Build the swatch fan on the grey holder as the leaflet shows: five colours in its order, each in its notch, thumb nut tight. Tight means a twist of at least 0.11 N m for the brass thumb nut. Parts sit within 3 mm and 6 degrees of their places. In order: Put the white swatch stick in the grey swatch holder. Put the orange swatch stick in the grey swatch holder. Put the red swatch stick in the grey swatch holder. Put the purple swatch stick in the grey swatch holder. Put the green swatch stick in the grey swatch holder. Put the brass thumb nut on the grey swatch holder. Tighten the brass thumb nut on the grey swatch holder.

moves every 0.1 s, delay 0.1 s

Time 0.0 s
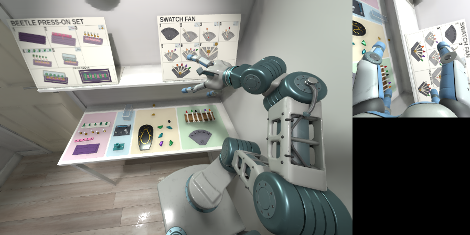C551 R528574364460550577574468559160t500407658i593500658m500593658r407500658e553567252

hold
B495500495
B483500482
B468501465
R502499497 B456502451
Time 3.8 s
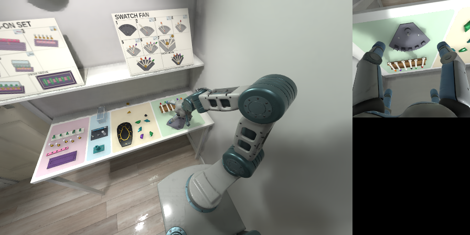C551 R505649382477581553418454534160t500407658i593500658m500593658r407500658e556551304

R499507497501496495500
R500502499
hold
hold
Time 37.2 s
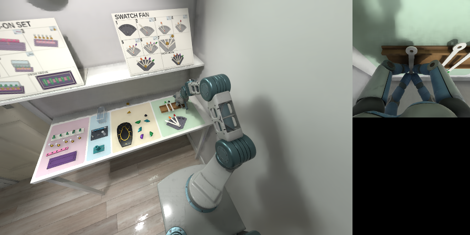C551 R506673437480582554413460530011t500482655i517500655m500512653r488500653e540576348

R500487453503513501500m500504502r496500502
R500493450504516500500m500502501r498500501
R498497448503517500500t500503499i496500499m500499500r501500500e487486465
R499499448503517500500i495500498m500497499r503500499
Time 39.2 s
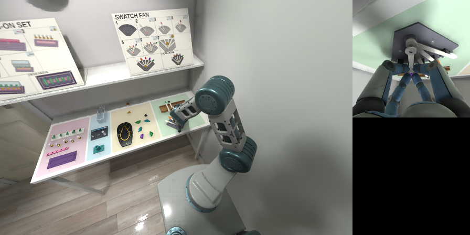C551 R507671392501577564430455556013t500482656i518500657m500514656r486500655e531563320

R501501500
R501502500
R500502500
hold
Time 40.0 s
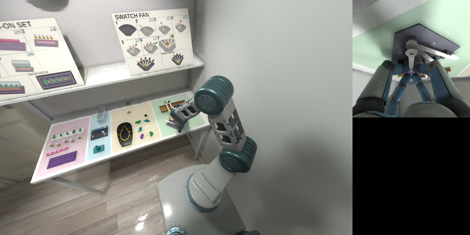C551 R507672392501577564430455555013t500482656i518500657m500514656r486500655e531563321

R500502500i497500498m500500499
Rt500501500i499500500m500500499
Rt500499500i501500500m500501500r499500500
Rt500497500i504500500m500504501r496500500
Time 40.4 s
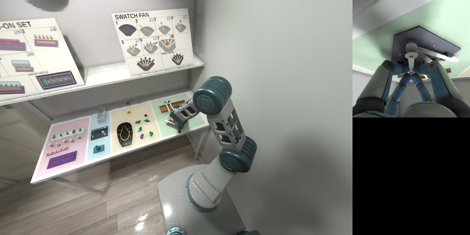C551 R507673392501577564430455555014t500481657i518500657m500514655r486500655e530564321

Rt500497500
hold
Rt500498500i504500501m500502500
R500500500r499500500
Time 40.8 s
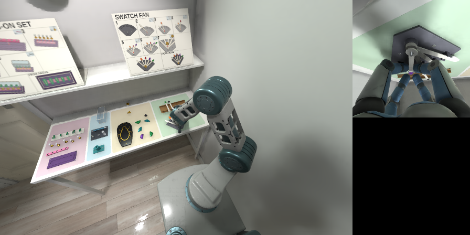C551 R507673392501577564430454555020t500479657i519500656m500518656r482500655e530564321

R500498500t500497500i506500502m500502500r498500500
R500495500m500501500
R500491501t500496500i508500502m500504500r497500501
R497486505t500498501m500505501r495500502
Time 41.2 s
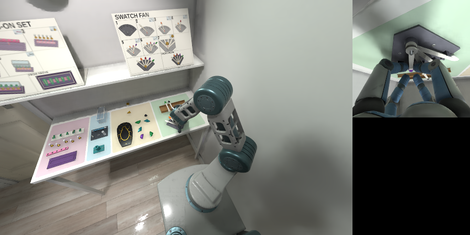C551 R507672392501577564430455556025t500476657i523500657m500520656r481500655e531563321

R492483510i502500500m500505501r495500502
R484485521499496500500r496500502
R477490531498491499500i499500500m500502501r497500501
R475496536497487499500
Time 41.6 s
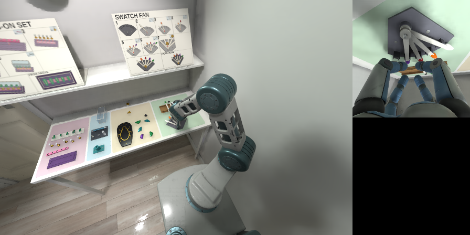C551 R502666399498578563428455553031t500474657i527500657m500524657r476500657e532562324

R475500535497484500500
R475503534497483500500m500501500e501514524
R475505535497484500500
R476508535498487500500
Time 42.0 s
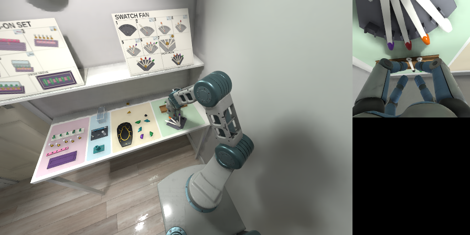C551 R492666411488580558418458540032t500474657i526500658m500525658r475500657e531565331

R477510533498490500500
R483511525
R490510517
R495506508
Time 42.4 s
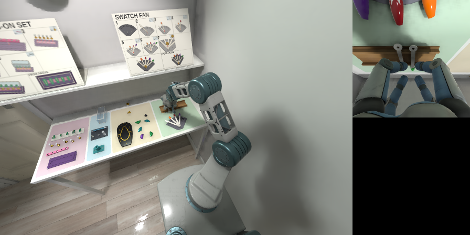C551 R483670424480582553413460530033t500474657i526500658m500526657r474500657e527572342

hold
hold
hold
R500500500
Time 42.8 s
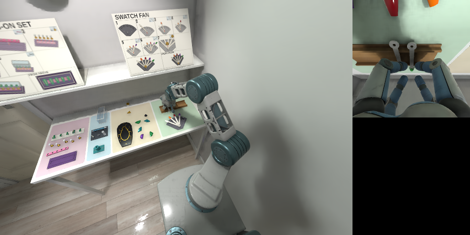C551 R482671427480582553413460529033t500474657i526500658m500526657r474500657e526574344

R499503502
R497509505
R496512507500499500500
R497511505
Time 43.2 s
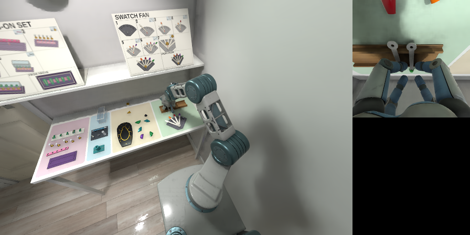C551 R481674428480582553413460529033t500474657i526500658m500526657r474500657e525576346

R499507502t500501499i498500499m500498499r502500499
R500505500t500504499i494500498m500493498r507500498
Rt500506498i490500496m500489496r511500496
R500504500t500506498i490500496m500489496r511500496
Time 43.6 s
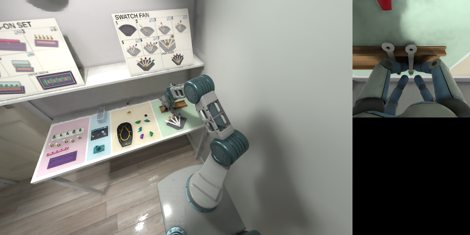C551 R480676429480582553413460529022t500479656i520500655m500520656r480500656e524577347

Rt500505498i492500496m500492496r508500496
Ri494500498m500495498r505500498
Rt500501500i496500499m500499500r501500500
Rt500502499i495500498m500499500r501500500
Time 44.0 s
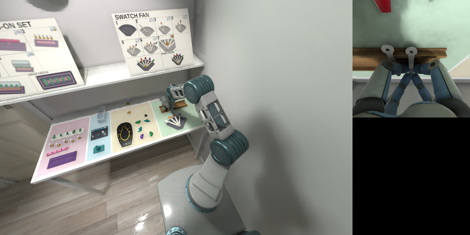C551 R480677429479582553413460529012t500482655i517500654m500513653r487500653e524577347

hold
R500501501t500503499i494500497m500498499r502500499
Ri494500498
hold
hold
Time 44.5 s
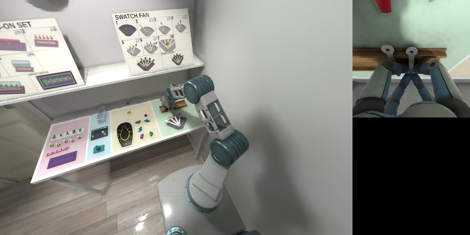C551 R480677429479582553413460529011t500482655i517500654m500512652r488500653e524577348

R503492498
R506484493500501500500
R514480484501504500500t500501500i497500499m500502501r498500501
R519482476501508500500t500499501i501500501m500505503r495500503
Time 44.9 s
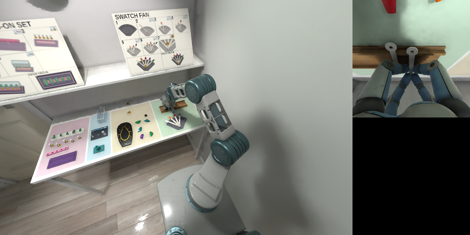C551 R482673427480582554414459530012t500482655i517500655m500512652r488500653e527573343

R521487474502513500500i500500501
R519493476502516500500t500502499i498500499m500502501r498500501
R516497478501518500500i496500498m500498499r502500499
R516498480501518499500t500504498i494500497m500497498r503500498
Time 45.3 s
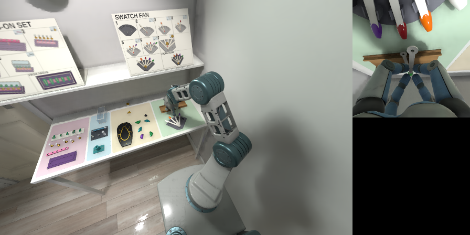C551 R491668417490580559421458544016t500481656i518500656m500516655r484500655e528567334

R515498481502518499500i494500497m500496498r504500498e493499486
R514499481502518499500t500504498i493500496m500496498r504500498
R515499480502518500500i494500497
R516499480502518500500t500505498i494500497
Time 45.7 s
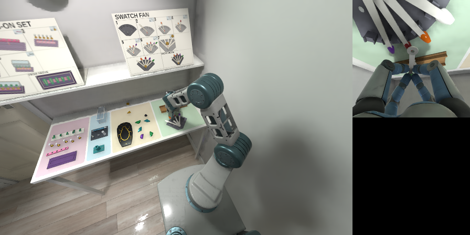C551 R497667409504579561432457560012t500481655i516500655m500513653r488500653e525566330

R517500479502518499500
R519501477502517499500
R521502474501513499500
R523503472501509499500
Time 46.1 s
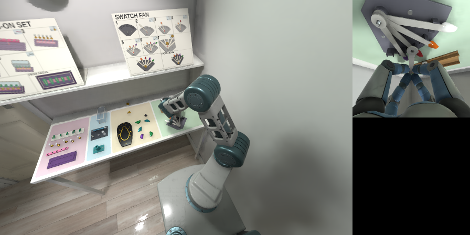C551 R505667400519577561450455574011t500482655i516500655m500512653r488500653e523565326

R519505477501505500500t500503499i496499498m500500501r500500501
R514506484500502500500t500504499i495499498m500499500r501500500
R507505492t500503499i496499498m500500501r501500500
Rt500501500i499499500m500503501r497500501
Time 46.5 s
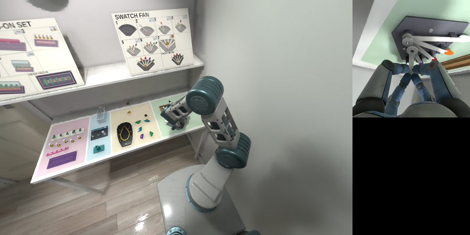C551 R513668391525576560456454577012t500482656i516500655m500513653r488500653e524564321

Rt500499500i500499500m500505502r495500502
Ri500499500
Rt500502500i498499500m500501501r498500501
R500502500
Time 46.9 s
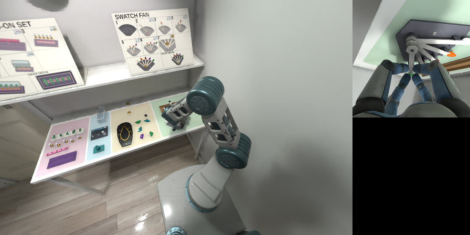C551 R514669390525577559456454577017t500480656i518500655m500516655r484500655e524564321

R500505501499499500500i498499499
R500505501499499501500t500502499i497499499r501500500
R500503502i497499499m500499500
R500502501t500502499i497499499
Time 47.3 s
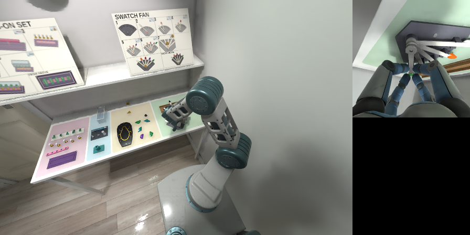C551 R514670390524577559455455577016t500481657i518500656m500516655r484500655e524564322

R500502501i497499499r501500500
hold
R501501500
hold
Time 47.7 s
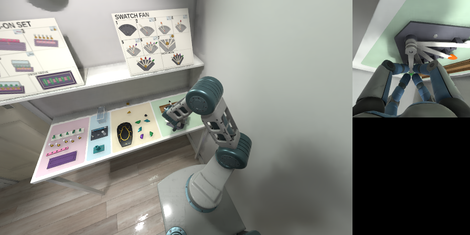C551 R514671391524577559456455577015t500481656i518500656m500515655r485500655e524565322

R500502500
hold
R499501500
hold
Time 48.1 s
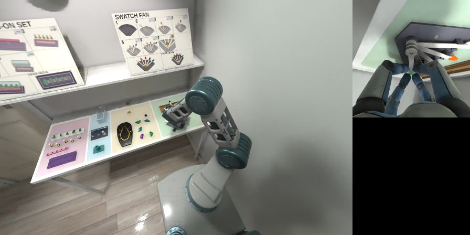C551 R514672391524577559456455577015t500481656i518500656m500515655r485500655e524565322

R500500500
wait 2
R500502500
R500503500i498499499
Rt500501500i499500500
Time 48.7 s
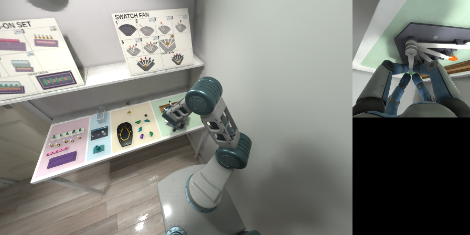C551 R514672391524577559456455577015t500481656i518500656m500515655r485500655e524565323

R500501500t500499500i501500500m500501500r499500500
Rt500497500i503500500m500503500r497500500
hold
hold
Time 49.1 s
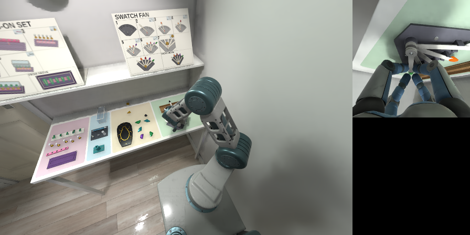C551 R514673391524577559456455577019t500479657i518500655m500517655r484500655e523565323

Ri504500501
R500499500i504500501m500501500r499500500
R500498500t500499500i506500502m500502500r498500500
R500495500i506500502
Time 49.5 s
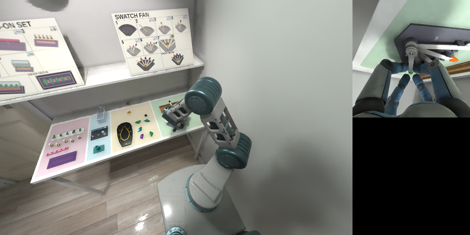C551 R514673391524577559456455577021t500478657i519500655m500518655r482500655e523565323

R499491500t500495500i511500502m500507501r493500501
R497483501t500488500i517500501m500514501r485500501
R492477503500499500500t500488501i512500501m500514502r486500502
R478475507500497500500i506500500m500510501r489500501
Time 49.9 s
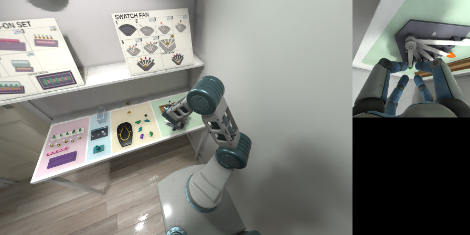C551 R513669391524577559456455577033t500472657i529500657m500525656r475500656e525563321

R462478512500495500500m500505501r495500501
R448486517501491500500t500499500r497500501
R441494520502486500500m500502500e475511510
R438500520502482500500e476514510
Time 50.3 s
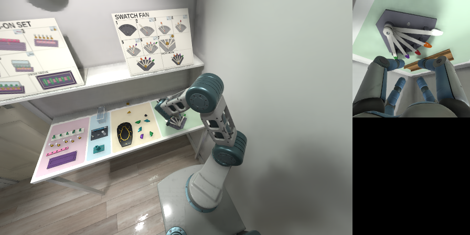C551 R495660397517577561448454572051t500464658i535500657m500535657r465500657e520563323

R437501520503479500500m500501500
R437501520503477500500
R437501520503476501500
R438500520503476501500
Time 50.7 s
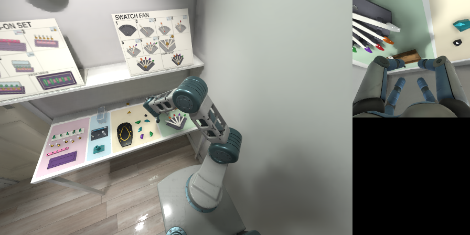C551 R468660405498575566428453552052t500464658i535500657m500536657r464500658e510568328

R438500520503476501500
R437500520503476501500
R437500521502477501500
R437500521502479501500
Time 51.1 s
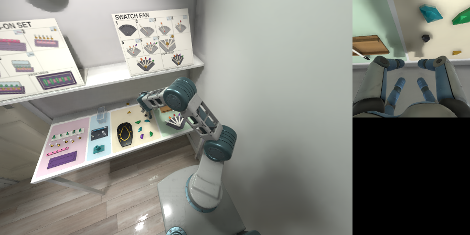C551 R441660413476573564416451523052t500464658i535500657m500536657r464500658e502574336

R437501521502481501500e475525522
R437502522502485502500e470530522
R440504524501490502500e465532521
R448507525501495501500e464532517
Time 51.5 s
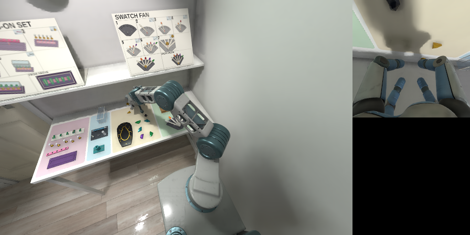C551 R414660422461571558413451502052t500464658i535500657m500536657r464500658e488586345

R459509524
R473508521
R483507517
R493504510
